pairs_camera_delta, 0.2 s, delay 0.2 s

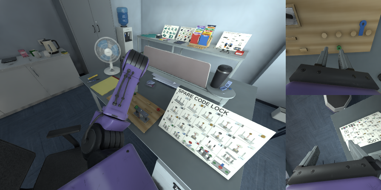R 433 116 117, 0 74 67, -56 -55 62, 94. L -70 -50 848, 0 75 66, -52 -56 64, 35. Base. Head 56 42. Camera 626, 0 -74 -67

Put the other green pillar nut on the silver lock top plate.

R: position x=+0 y=+0 z=+0 rotation rx=-0.1 ry=+0.0 rz=+0.0 | L: position x=-4 y=+10 z=+51 rotation rx=+0.6 ry=-20.8 rz=-18.5 | base forward=+0 left=+0 turn_left=+0.0
